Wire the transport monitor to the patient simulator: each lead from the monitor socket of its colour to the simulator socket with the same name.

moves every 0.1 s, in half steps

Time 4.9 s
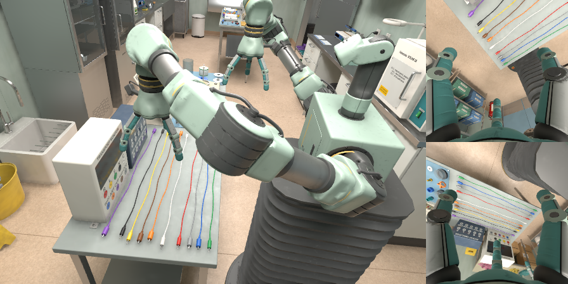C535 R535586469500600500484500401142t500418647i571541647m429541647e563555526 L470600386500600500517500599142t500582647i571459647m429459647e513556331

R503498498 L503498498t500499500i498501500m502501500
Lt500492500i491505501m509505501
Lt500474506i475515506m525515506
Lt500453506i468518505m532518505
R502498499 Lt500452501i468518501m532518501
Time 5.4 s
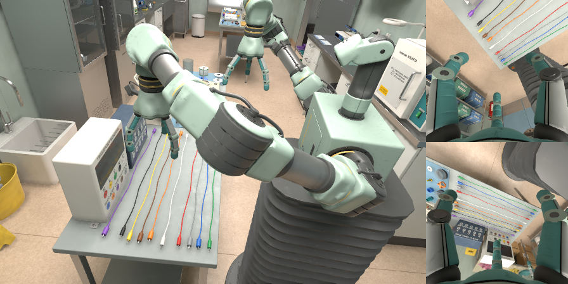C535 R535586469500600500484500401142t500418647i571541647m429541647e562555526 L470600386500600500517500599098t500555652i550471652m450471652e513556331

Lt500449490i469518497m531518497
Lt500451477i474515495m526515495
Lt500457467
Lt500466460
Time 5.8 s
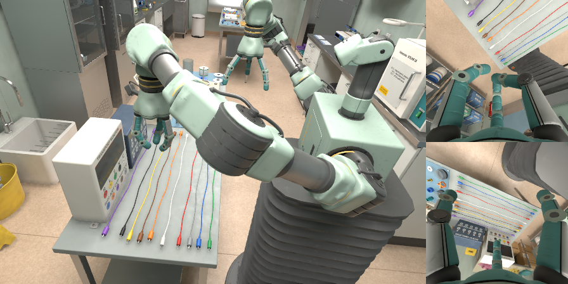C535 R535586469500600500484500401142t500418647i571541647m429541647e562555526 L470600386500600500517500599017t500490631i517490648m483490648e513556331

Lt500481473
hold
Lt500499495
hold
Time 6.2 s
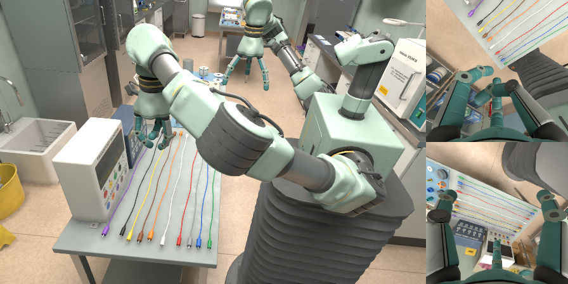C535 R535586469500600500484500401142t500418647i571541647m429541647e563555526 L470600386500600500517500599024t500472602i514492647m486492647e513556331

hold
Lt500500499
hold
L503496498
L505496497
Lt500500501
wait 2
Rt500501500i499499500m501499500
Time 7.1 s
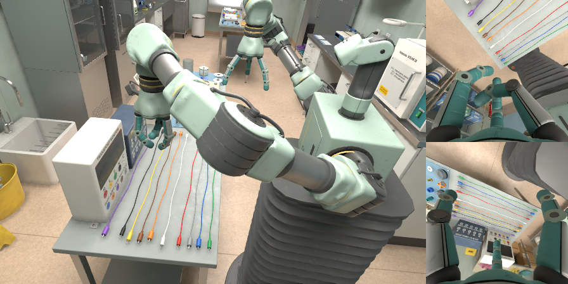C535 R535586469500600500484500401142t500418647i571541647m429541647e563555527 L471600386500600500517500599024t500471603i514492647m486492647e513556331

Rt500508500i491495501m509495501
Rt500526506i475486506m525486506
Rt500547506i468482505m532482505
Rt500548501i468482501m532482501
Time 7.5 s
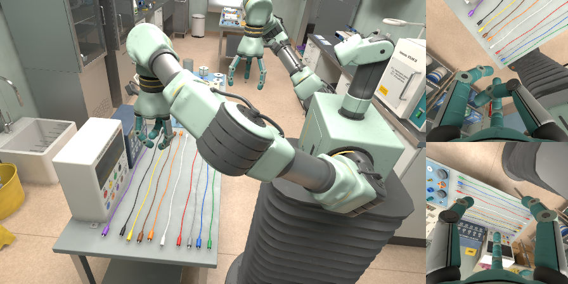C535 R535586469500600500484500401083t500455653i544526652m456526652e563555526 L471600386500600500517500599024t500471603i514492647m486492647e513556331

Rt500551490i469482497m531482497
Rt500549477i474485495m526485495
Rt500543467i483490496m517490496
Rt500533460
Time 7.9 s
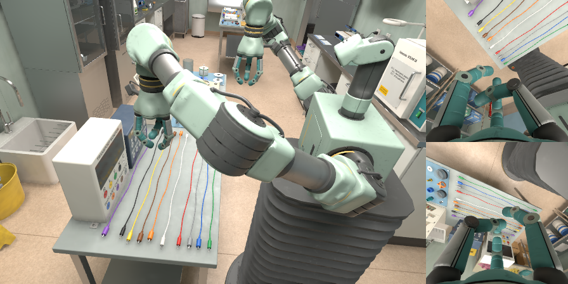C535 R535586469500600500484500401019t500516624i516509648m484509648e562555526 L471600386500600500517500599024t500471603i514492647m486492647e513556331

Rt500519474
Rt500508486
Rt500501495
Rt500500497
Rt500500498
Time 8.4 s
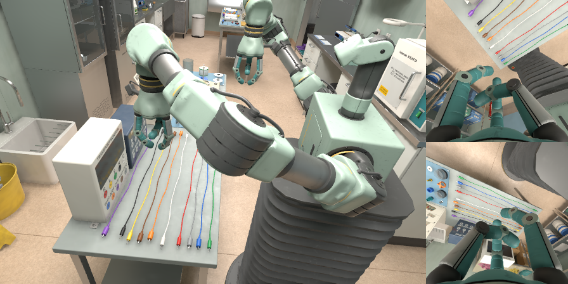C535 R535586469500600500484500401024t500528602i514508647m486508647e563555526 L471600386500600500517500599024t500471603i514492647m486492647e513556331

hold
Rt500500499
R505496497
hold
Rt500500501
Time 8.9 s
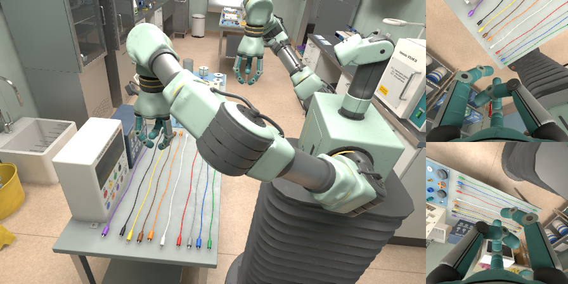C535 R535586469500600500484500401024t500528602i514508647m486508647e563555526 L471600386500600500517500599024t500471603i514492647m486492647e513556331

hold
hold
B501497501
B504487506
B509472512
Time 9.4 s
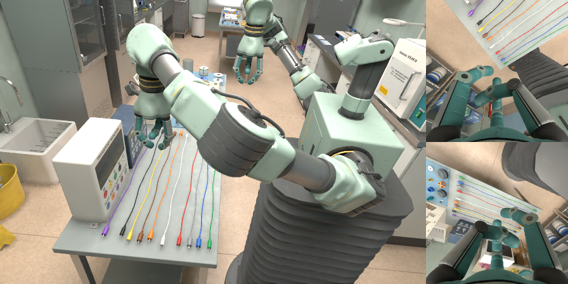C535 R535586469500600501485501401024t500528602i514508647m486508647e562555528 L471600386500600500516500599024t500471603i514492647m486492647e513556332

B514457518
B518448521
B520443523
B520444523
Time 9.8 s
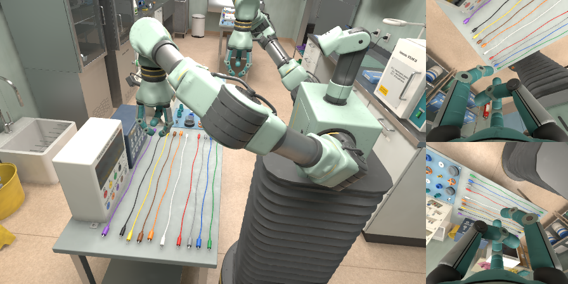C535 R527586489500600499490499400024t500528602i514508647m486508647e552556545 L468600402500600499510501599024t500471603i514492647m486492647e513556348

B517449522
L506496485 B514460517
B509474511
hold
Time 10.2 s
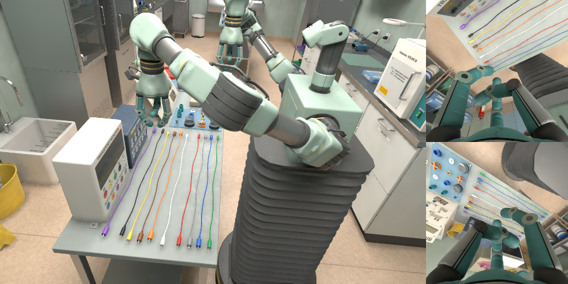C535 R521586501500600499495499400024t500528603i514508647m486508647e541555559 L465599411500600499506501600024t500472603i514492647m486492647e514556359

hold
hold
hold
hold
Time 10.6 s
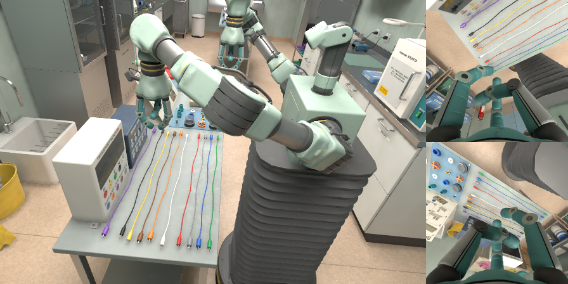C535 R522586498500600500495500400024t500529602i514508647m486508647e541555559 L466599408500600500506500600024t500471603i514492647m486492647e514556360

hold
hold
hold
hold
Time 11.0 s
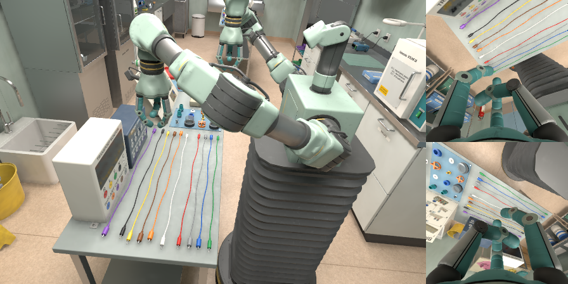C535 R521586500500600500494500400024t500528603i514508647m486508647e542555560 L465600411500600499506501600024t500471603i514492647m486492647e514556360

hold
hold
hold
R503500501 L503500501
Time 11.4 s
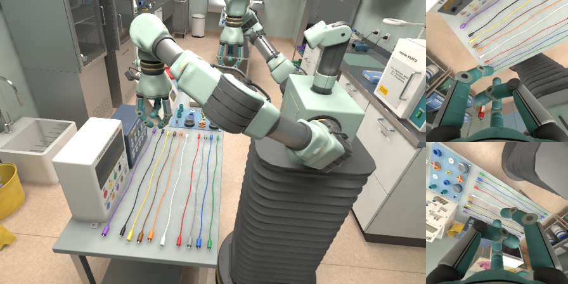C535 R521586499500600500495500400024t500529602i514508647m486508647e542555560 L466599410500600500506500600024t500471603i514492647m486492647e514556360

R503510501e497512499 L503510501e496512505
R502526499e497528499 L503524501e496530505
R503544498e497546499 L503544498e496548505
R503558498e496558500 L503558498e495560503
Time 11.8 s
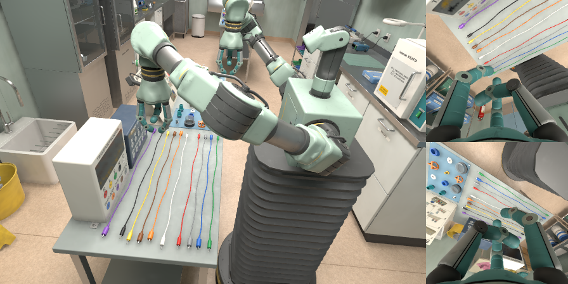C535 R521592499500600500494500400024t500528602i514508647m486508647e541559560 L466605410500600500506500600024t500471603i514492647m486492647e513560360

R503558498e496560500 L503560498e497560502
R502556499e496558500 L502556499e495558503
R502548499e497554499 L502550499e496554505
R502546499e499550498 L503546498e497552506
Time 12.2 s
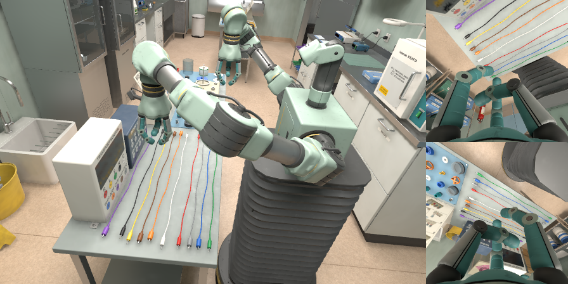C535 R521602499500600500495500400024t500528603i514508647m486508647e541569560 L465615410500600500506500600024t500471603i514492647m486492647e513570360

R503536498e503544496 L504536500e500546509
R503520498e502528495 Le500530509
hold
hold
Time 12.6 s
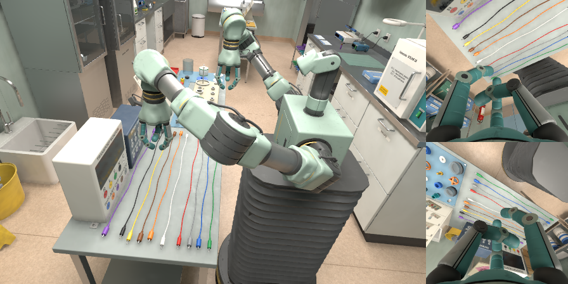C535 R521606499500600500494500400024t500528602i514508647m486508647e542575560 L466619410500600500506500600024t500471603i514492647m486492647e514576360

hold
hold
hold
R494512501503500501500 L500510496503486501500
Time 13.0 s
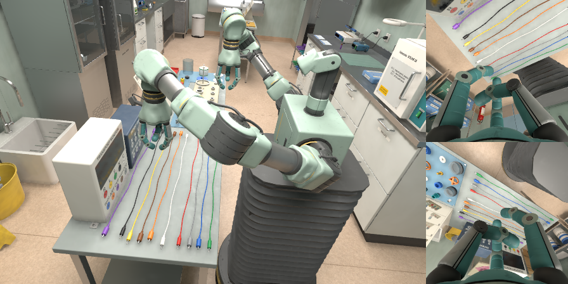C535 R521606499500600500495500400024t500528603i514508647m486508647e541575560 L466619410500600500506500600024t500472603i514492647m486492647e514576360

R484524504507500501500 L500520491506470503500
R472540507512500500500 L497534486512450505500
R464548509515500498500 L496540480515436506500
R456558511518500499500 L493548479517426506500
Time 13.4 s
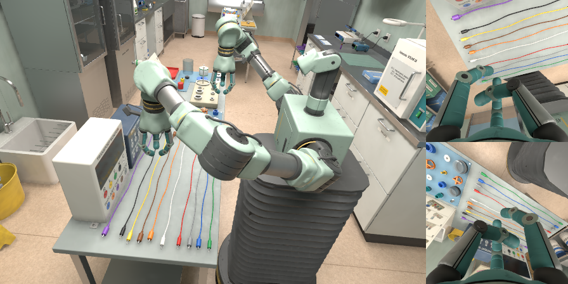C535 R516613501501600507494507400024t500529602i514508647m486508647e539576559 L465625408497600506476493597024t500471603i514492647m486492647e513581354

R452564513520500498500 L494552476518418508500
R450566514521500500500 L495556478517416511500
R450568514521500500500 L495556478516414512500
R450568514521500500500 L496554480514414513500
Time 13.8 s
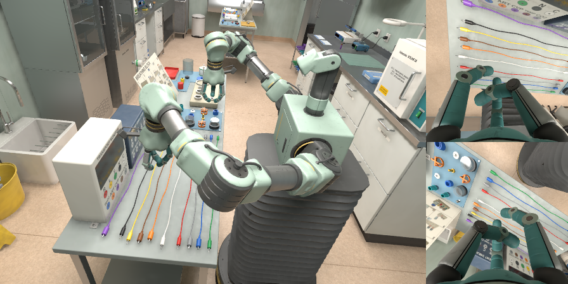C535 R507625504502598519495519402024t500528603i514508647m486508647e534579556 L463635404486598512433482572024t500471603i514492647m486492647e514592344

R449568515519500501500 L494554481513412516500
R449566515519500501500 L494554481511412517500
R449564515519500501500 L495554482508412518500
R449562515521500500500 L495552482506414519500
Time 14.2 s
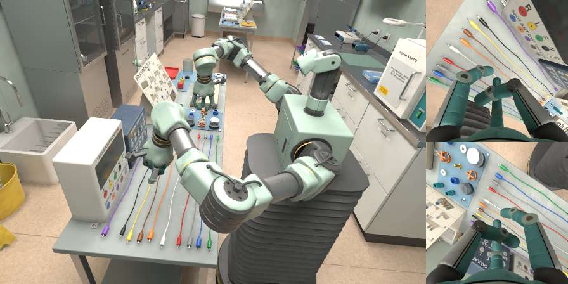C535 R497637507502595530495531405024t500529602i514508647m486508647e528583552 L461645401470595506409470527024t500471603i514492647m486492647e515601338

R447560516521500500500 L495548482504414520500
R445556517521500500500 L492542482502414520500
R445552517521498500500 L492538482497414520500
R445548517521498500500 L491534484495414519500
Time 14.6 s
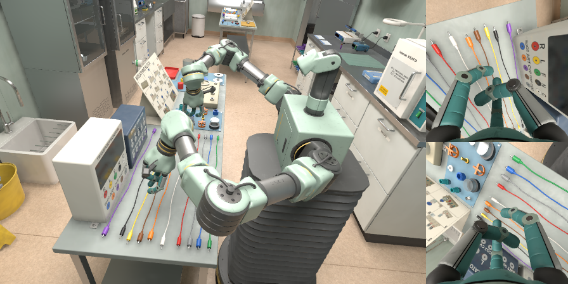C535 R487647510503591542495542410024t500528602i514508647m486508647e522586546 L459652397460591488411458479024t500471603i514492647m486492647e513604339

R443546518519500501500 L491532484493412520500
R442544519519500501500 L490530485490412519500e465478565
R440542520519500501500 L489528483488414516500e466462578
R442544519521500500500 L488528482485414515500e466458587
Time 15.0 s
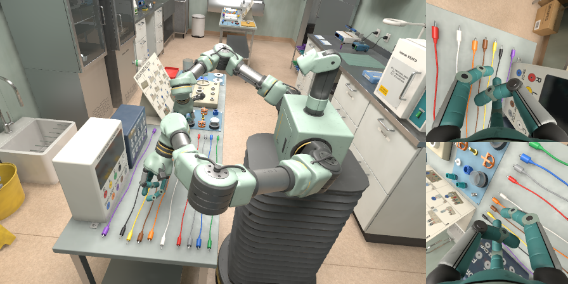C535 R476655513503585553495553415024t500528603i514508647m486508647e516589539 L456658393464585462438448442024t500471603i514492647m486492647e508601349

R442548519521500500500 L487532480484414513500e465472595
R445554517521500500500 L488540482483416511500
R450560514518498499500 L488548482483422510500
R460568511516498500500 L492558486483430507500e464536588
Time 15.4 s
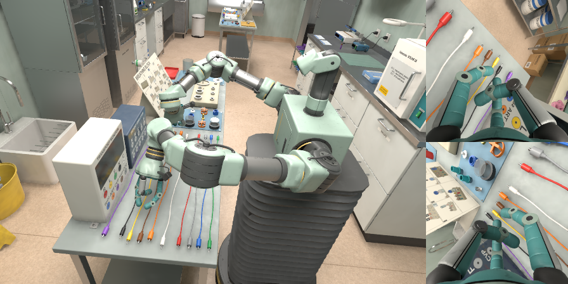C535 R466665517504578562496563422024t500528602i514508647m486508647e510595530 L454666389483578440476438426024t500471603i514492647m486492647e502599365

R472572507514498501500 L494566490485438506500e467546585
R484572504512500500500 L497568495489448504500e472556573
R493568504510500501500 L498566497490456503500
R497556502507500501500 L499554498494468501500
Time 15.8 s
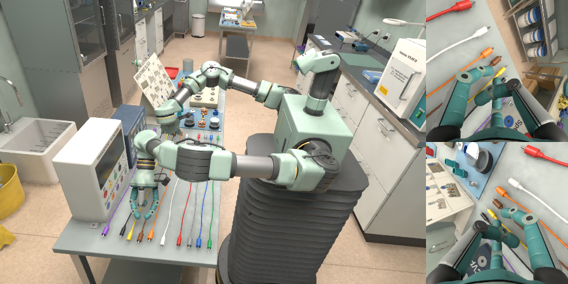C535 R463677518504573568496568427024t500528603i514508647m486508647e506604525 L454678388502573432502432427024t500472603i514492647m486492647e497607377

R498544501 L499542498496476500500
R500524500503500501500 L502522499
L503510498498494501500
hold
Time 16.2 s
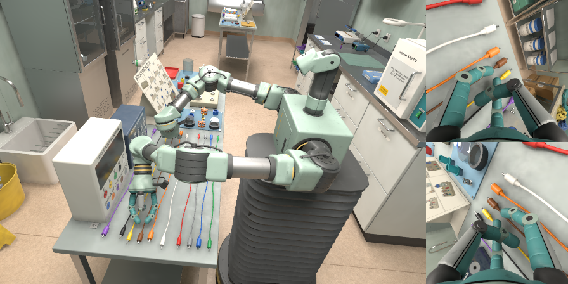C535 R463682518504572569496569428024t500529602i514508647m486508647e505609523 L453682388507572431508431428024t500471603i514492647m486492647e496613381

hold
hold
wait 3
R501496502
hold
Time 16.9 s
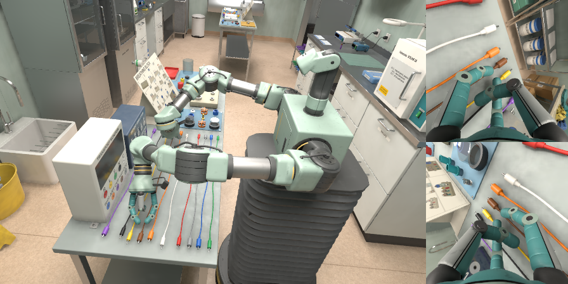C535 R463682518504572569496569428024t500528602i514508647m486508647e505609523 L453682387507572431508431428024t500471603i514492647m486492647e496613381

hold
hold
R503510514 L504510486
R504524528 L505522472
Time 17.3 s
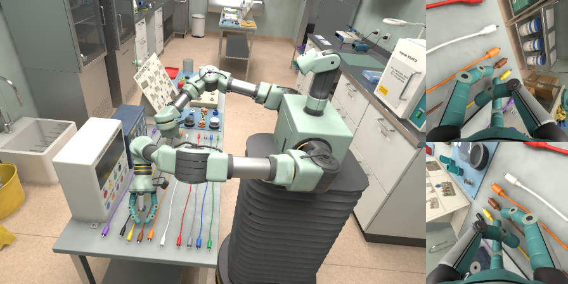C535 R462682518504572569496569428024t500528603i514508647m486508647e505609524 L453682387507572431508431428024t500472603i514492647m486492647e496613381

R505530534 L506528465
R504526528 L506524469
R503518519 L505516479
R503512514 L506512485
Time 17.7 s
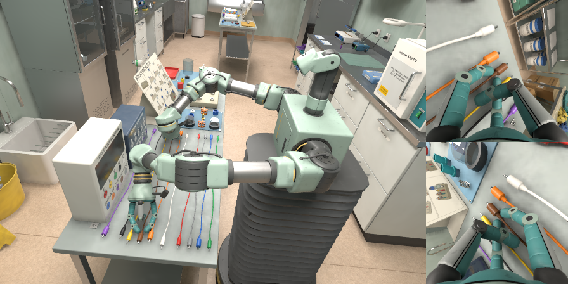C535 R463688524504572569496569428024t500529602i514508647m486508647e506613527 L454687382507572431508431428024t500471603i514492647m486492647e496616377

L503506494
hold
R501502502i501502501m499502501 Li501498501
Ri501503501m499503501 Li502497501m499497501
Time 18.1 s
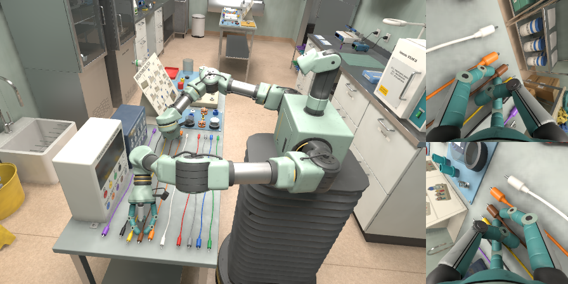C535 R463688525504572569496569428022t500528603i513506646m487507646e506613528 L454688381507572431508431428022t500471603i513494646m487494646e496617376

Ri502504502m498504502 Li502495502m498495502
Ri502506502m497506502 Li503494502m498494502
Ri502507503m497507503 Li492501499m508501499
R503502501 Li481508490m519508490
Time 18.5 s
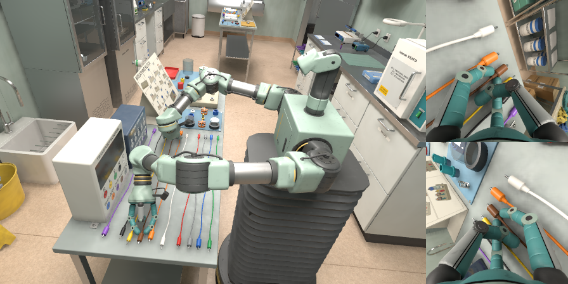C535 R463688525504572569496569428022t500528603i513507646m488507646e506613528 L454688381507572431508431428021t500471603i512493646m488493646e496617376

Li482508490
Li486505492m514505492
Li486501494m513501494
Ri501502499m498501500
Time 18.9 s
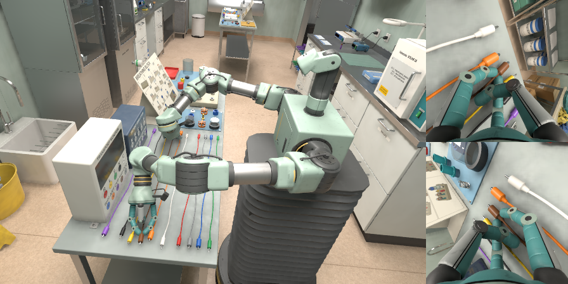C535 R463688524504572569496570428022t500528602i513507647m488507647e506613528 L454689381507572431508431428015t500471603i509498645m491498645e496617376

hold
Ri501503499m497502500
Ri502505500m496504501
Ri502506502m495505502
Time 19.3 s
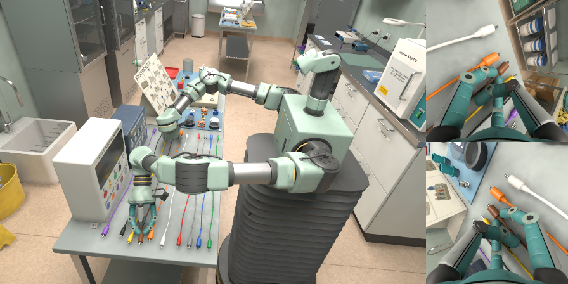C535 R463688525504572569496569428022t500528603i513507645m487506645e506613528 L454688381507572431508431428016t500471603i509497645m491497645e496617376

Ri502507504m495507504
hold
Ri500501502m500501501
Ri501501502m501501501
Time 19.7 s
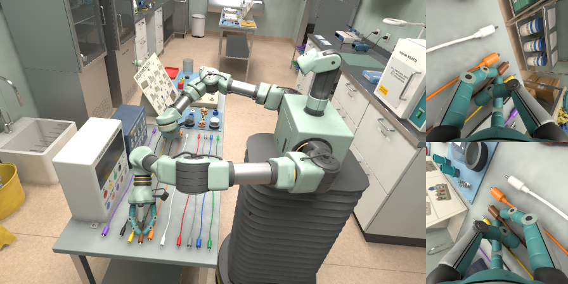C535 R463688524504572569496569428023t500528602i512507646m486507647e506613528 L454688381507572431508431428016t500471603i509497645m491497645e496617376

Ri502501502
Ri503503502m501503501
Ri504505501m501505501
Ri504508501m500507501 L501496502
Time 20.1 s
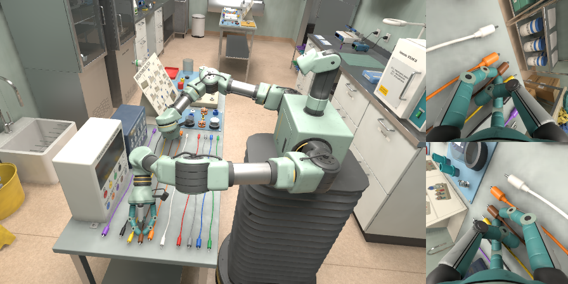C535 R463688524504572569496569428022t500528603i513506647m487506647e506613528 L454688381507572431508431428016t500472603i509497645m491497645e496617376

hold
hold
L503498501
hold
